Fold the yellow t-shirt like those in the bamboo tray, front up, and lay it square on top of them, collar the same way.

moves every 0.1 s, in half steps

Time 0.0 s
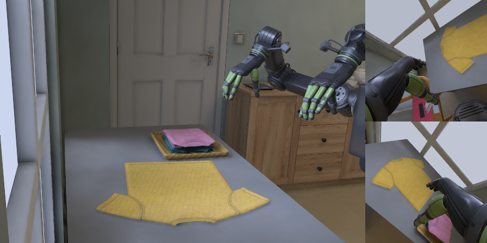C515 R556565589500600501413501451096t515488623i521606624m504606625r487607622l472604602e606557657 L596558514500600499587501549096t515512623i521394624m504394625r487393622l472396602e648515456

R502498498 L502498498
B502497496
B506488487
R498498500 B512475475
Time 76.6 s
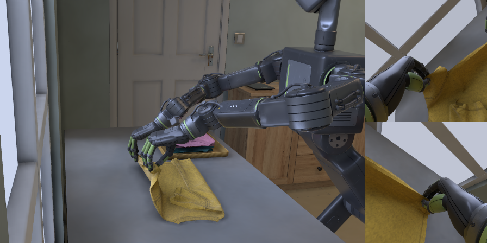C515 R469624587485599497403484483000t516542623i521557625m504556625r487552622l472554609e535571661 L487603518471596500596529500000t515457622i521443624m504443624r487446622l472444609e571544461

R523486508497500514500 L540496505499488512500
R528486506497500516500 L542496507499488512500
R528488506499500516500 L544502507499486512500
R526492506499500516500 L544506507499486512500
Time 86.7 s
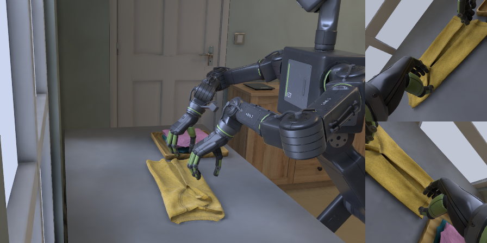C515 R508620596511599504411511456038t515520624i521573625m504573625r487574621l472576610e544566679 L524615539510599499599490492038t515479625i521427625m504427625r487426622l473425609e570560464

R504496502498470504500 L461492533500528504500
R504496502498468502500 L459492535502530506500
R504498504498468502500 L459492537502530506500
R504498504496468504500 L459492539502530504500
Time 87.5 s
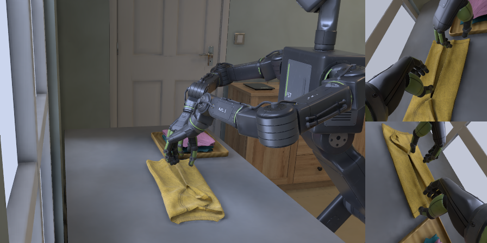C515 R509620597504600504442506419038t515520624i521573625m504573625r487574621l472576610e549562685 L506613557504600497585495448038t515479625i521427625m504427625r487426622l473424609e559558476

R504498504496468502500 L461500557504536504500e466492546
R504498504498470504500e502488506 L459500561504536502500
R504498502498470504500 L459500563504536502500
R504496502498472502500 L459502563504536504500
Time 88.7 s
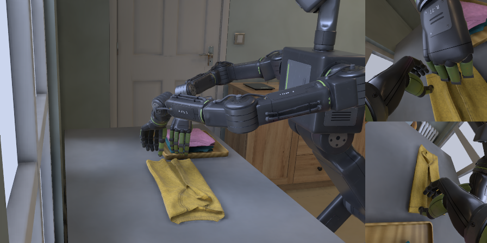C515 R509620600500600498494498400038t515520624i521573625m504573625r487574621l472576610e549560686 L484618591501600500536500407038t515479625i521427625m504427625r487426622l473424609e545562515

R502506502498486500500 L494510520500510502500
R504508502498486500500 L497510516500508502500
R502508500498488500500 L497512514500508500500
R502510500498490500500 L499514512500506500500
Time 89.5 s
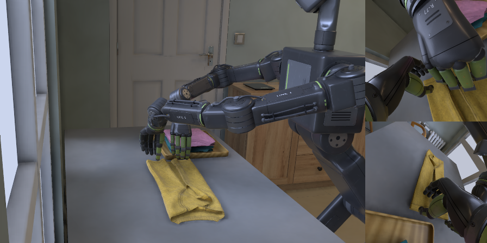C515 R509625601501600495508495400038t515520624i521573625m504573625r487574621l472576610e549563685 L483624596500600500528500404038t515479625i521427625m504427625r487426622l473424609e546565527

R502504500 L504508500
R502502500500498500500
R502500498 L504500498
hold
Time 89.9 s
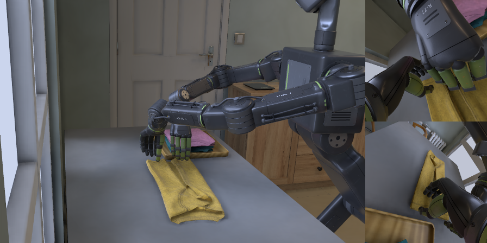C515 R509625601501600495510494401038t515520624i521573625m504573625r487574621l472576610e549564685 L483625596500600500528500404038t515479625i521427625m504427625r487426622l473424609e546566528

hold
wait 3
R502496498 L504496496
hold
hold
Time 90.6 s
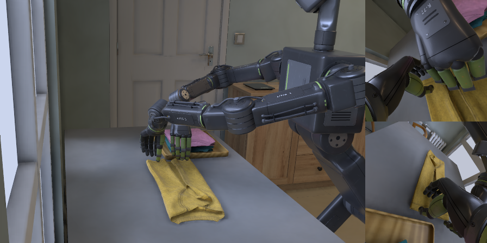C515 R509625601501600495510495401038t515520624i521573625m504573625r487574621l472576610e549564684 L483625596500600500528500404038t515479625i521427625m504427625r487426622l473424609e546566527

R502498498
hold
R502500498 L504498498500502500500
R502504500500498500500 L504502496
R502508500 L504506496
R502508500 L504508494
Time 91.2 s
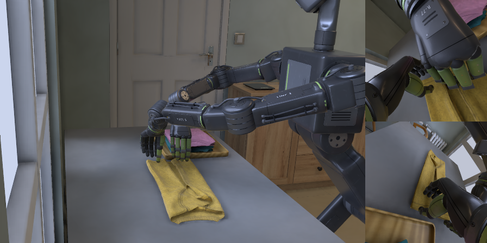C515 R509626601501600495511494401038t515520624i521573625m504573625r487574621l472576610e549564684 L483626596500600500527500404038t515479625i521427625m504427625r487426622l473424609e546566527

R502506502500498500500 L504508494500502500500
R502506502 L504508494
R502506500 L504504496500502500500
hold
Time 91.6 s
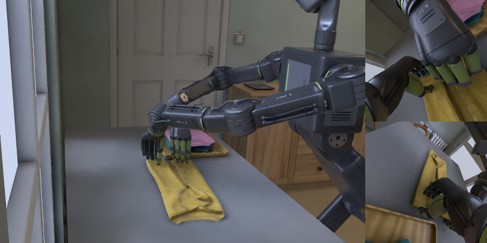C515 R509628601501600494512494401038t515520624i521573625m504573625r487574621l472576610e549565684 L483628595500600500526500403038t515479625i521427625m504427625r487426622l473424609e546567527

L502498498
hold
hold
R502502500e498496500 L504500498
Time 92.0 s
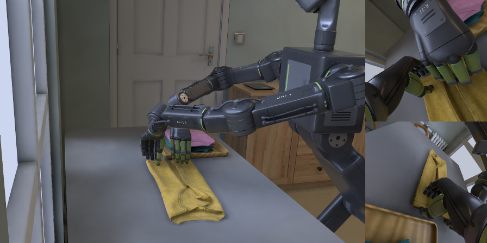C515 R509629601501600494512494401038t515520624i521573625m504573625r487574621l472576610e549565684 L483628595500600500526500403038t515479625i521427625m504427625r487426622l473424609e546567528

R502506500 L504504498
R500508498 L502508498
R502508498 L502508498
R502506498
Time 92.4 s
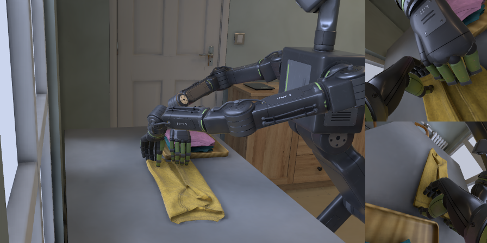C515 R509631602501600494512494401038t515520624i521573625m504573625r487574621l472576610e549565684 L483630595500600500526500403038t515479625i521427625m504427625r487426622l473424609e547568529

hold
hold
hold
R502500498 L502502498
R502502498 L502504498
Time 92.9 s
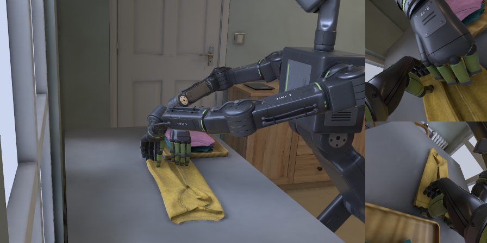C515 R509631601501600494512494401038t515520624i521573625m504573625r487574621l472576610e549566683 L483630595500600500526500403038t515479625i521427625m504427625r487426622l473424609e547568529

hold
hold
R502504498
Lt499501499
R502504500
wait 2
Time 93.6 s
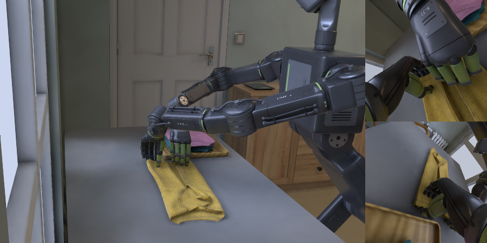C515 R509631601501600494512494401038t515520624i521573625m504573625r487574621l472576610e549566683 L483631595500600500526500403038t515480624i521427625m504427625r487426622l473424609e547568529

Lt499500501
R502504498t500501500r500496500l501495500 Lt500498501i500502500m500502500r500502500l500502500
R502504496t500506500i500497500m500499500r500494500l501494500 L504502494t500497500m500501500r500506500l500505500
R504504494t501511498i500494499m500497499 L505504492t500496500i500504500m500503500r500503500l500503500
R505504492t501514497i500492498m500496499r500497500l500497500 L505504492i500501500m499500500r500504500l500504500
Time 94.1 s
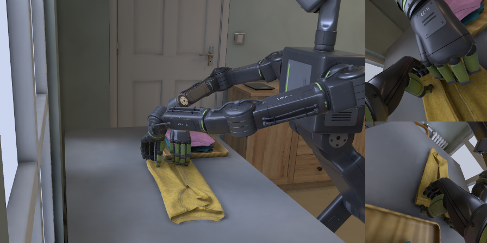C515 R509632601501600494512494401027t516528623i521569625m504571624r487568621l473570610e548566683 L483631595500600500526500403033t515477624i521430625m504429625r487430622l472428609e547568528

R503504492t501511498i499493499m500496500r500497500l500497500 L505504492t501492499i500504499m500502500r500503500l500503500
R503502492 L505504492t501487497i500506498m500503499r500503500l500503500
R502502494t500505499i500495499m500498500r500497500l500497500 L505504492t501488497i500506498m500504499r500502500l500502500
R502502494t500504499i500495499m500497500r500496500l500496500 L505502492i500505499m500503499r500502500l500502500
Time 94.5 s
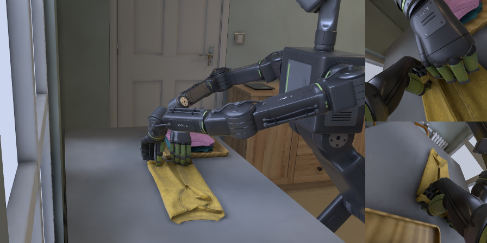C515 R509632599501600494512494401013t516537621i521563624m504566624r487565621l473567610e548566682 L484631593500600500526500403017t516466621i521435623m504432624r487434622l472432609e547569527

R504502494t500504499 L505502492t500495499m500503500r500502500l500503500
R504502494 L504500494t500497500i500503500r500502500
Rt500504500i500497500m500499501r500498500l500498500 L504500494t500497500m500502500r500502500l500502500
R502502496i500497500m500499501 Lt500497500i500503500m500502500r500503500l500502500e498494496
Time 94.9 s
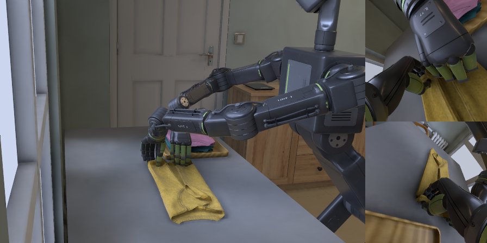C515 R509632599501600494512494401009t516538622i521561624m504563624r487562621l473563610e548567682 L484631592500600500526500403011t516462621i521438624m504435624r487436622l472435609e547569525

R502502494t500505499i500496500m500498501r500498500l500498500 L502500494t500497500m500503500l500502500
R504502494t501506498i500495499m500498500r500497500l500497500 L502500494i500503500r500503500l500502500
Ri500495499m500498500 L502500494t500497500i499504500m500503500l500503500
R504502496t501506498m500498500r500498500l500498500 Lr500502500
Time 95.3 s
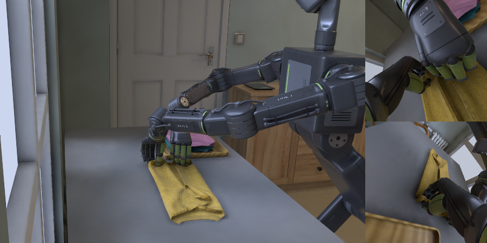C515 R509632598501600494512494401006t516539622i521560624m504561624r487559621l472561610e547567682 L484631592500600500526500403007t516460621i521439624m504437624r487439622l472437609e547568524

Rr500498500 Lt500497499i500505499m500503499r500502500l500502500
R502502496t500507498i500495499l500499500 L504502496t500496499i500506498m500503499r500503500l500502500
R502502496
Rm500499500r500499500l500499500 L502500496m500502500
Rt501508498i499495499m500498500r500499500 Lt501496499i500505499l501501500
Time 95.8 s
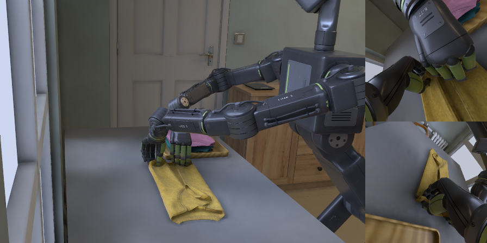C515 R510631597501600494512494401005t516539622i521559625m504559624r487557621l472559610e547567681 L484631592500600500526500403005t515459621i521440624m504439624r487442622l472440609e547568523

Rl500499500 L502500494m500502500
R504502496i500494498r500498500l500499500 Lr500501500l500501500
Rt501509497m500498499l500498500 Lt501495499i500506499m500503500r500502500l500501500
Lm500503499l500501500
Lt501494498i499506498l500502500
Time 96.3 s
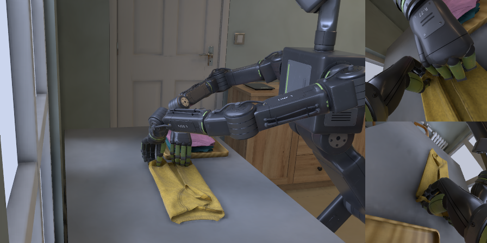C515 R510631597501600494512494401005t516539623i521558625m504558624r487555621l472557610e547567681 L485631591500600500526500403004t516459622i521441625m504441625r487444622l472442609e547568523

Ri499494498 Lt501493498i499507498m500504499r500502499
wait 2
Lr500501500l500501500
R502500498 Lt501492498
R502496498 L502496496r500501500
R502490498502500502500 L502490494502500500500i500508498m501504499l500501500
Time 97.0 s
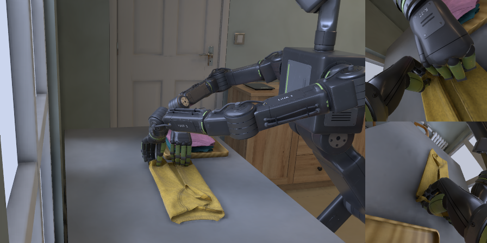C515 R510631597501600495512494401004t516539623i521559625m504558624r487555621l472557610e547567681 L485630591500600500526500403003t516459623i521441625m504442625r487446622l472444609e547568523

R502484496 L502484494t501492497r500502500
R504478494502500500500 L502478494504500502500t501491497m500504499l500501500
R504474494502500500500 L504474494i499508497m500504498l500501500
R505474492502500500500 L505472492504500502500r500501500l500501500
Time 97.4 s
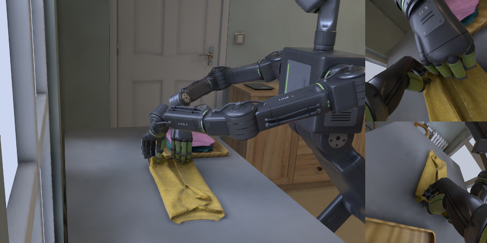C515 R510627597500600496512496401004t516539623i521558625m504558624r487555621l472557610e547565682 L485627590499600502526502403002t516459623i521442626m504442625r487447622l472445609e546567519

R505472490504500500500 L505470492504500500500m500504498
R505468490 L505468490504500500500i500508497
R507466489504500500500e490480497 L507464489506500500500
R507464487 L507462487506500502500
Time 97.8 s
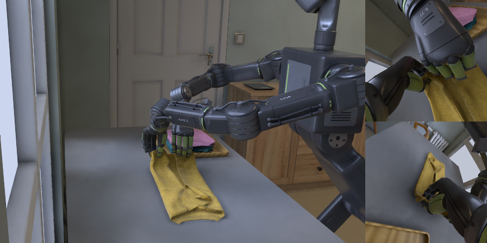C515 R511620595500600499512499401004t516539623i521558625m504558624r487555621l472557610e545562681 L485620588499600506526506404002t516459623i522443625m504443625r487448622l472446609e546566514

R507460483504500500500 L507460483506502502500
R508458481504500500500 L508458479506502500500
R508454477504500500500 L508454475506500500500
R510452473504500500500 L508454471508500501500
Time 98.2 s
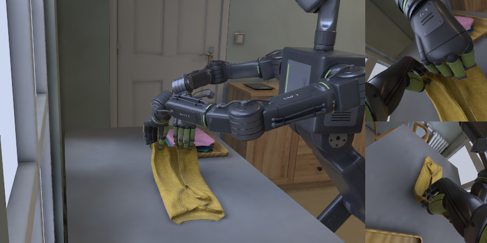C515 R512611590500600501512501401004t516539623i521558625m504558624r487555621l472557610e542559679 L486611584497599510525511404002t516459623i522443625m504443625r487448622l472446609e547564506

R510454469504502500500 L510456469508500503500
R511456467504500500500 L510456469508500503500e507486460
R510460469506500500500 L511460467508502501500
R510464469 L509464467506502500500
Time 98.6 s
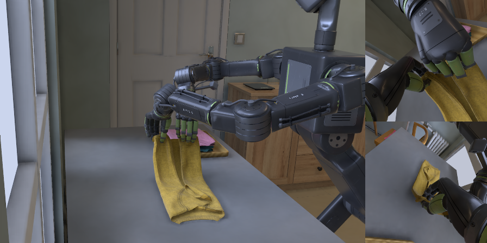C515 R513603584500600505511505401004t516539623i521558625m504558624r487555621l472557610e538555675 L488602578496599516524517404002t516459623i522443625m504443625r487448622l472446609e549561497

R511470467504500500500 L509470467506500502500
R511472467504500500500 L511470467508500503500
R511474467504502500500 L511474465508502501500
R511476467504502500500 L511478465506502500500
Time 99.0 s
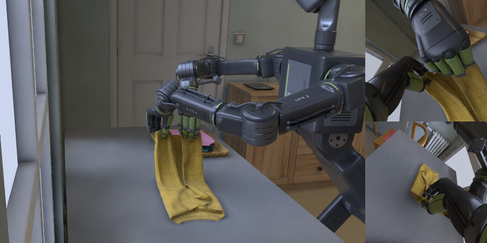C515 R515598578500600507510507401004t516539623i521558625m504558624r487555621l472557610e534552669 L489597572495598521524521405002t516459623i522443625m504443625r487448622l472446609e552561490

R509480467504500500500 L509482467506500500500
R508482469504500500500e482484469 L508482471506500500500
R508486473 L508484473504500502500
R508488479502500502500 L508486477504500502500
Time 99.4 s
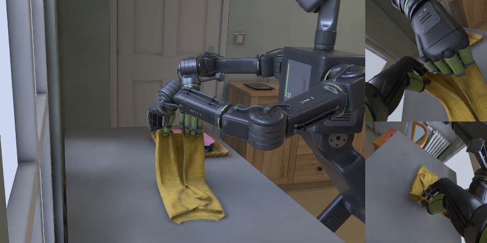C515 R516594571499600510510510401004t516539623i521558625m504558624r487555621l472557610e530549663 L491593564494597525523525406002t516459623i522443625m504443625r487448622l472446609e555561484

R507492487 L505492486
hold
R502498500
hold
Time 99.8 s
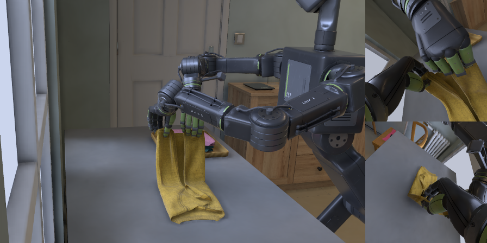C515 R517593570499599510510510401004t516539623i521558625m504558624r487555621l472557610e530549661 L491593563494597525523526406002t516459623i522443625m504443625r487448622l472446609e556562483

hold
R502498500
hold
L502498502
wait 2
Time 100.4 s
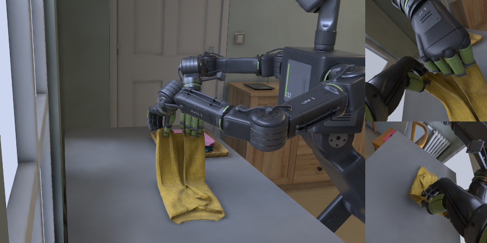C515 R517593570499599510510510401004t516539623i521558625m504558624r487555621l472557610e530549661 L491593564494597525523526406002t516459623i522443625m504443625r487448622l472446609e555562483

hold
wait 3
R505494490502500500500 L505494490502500500500
R508490481 L508492481504500500500
R508490475502500500500 L508490473504500500500
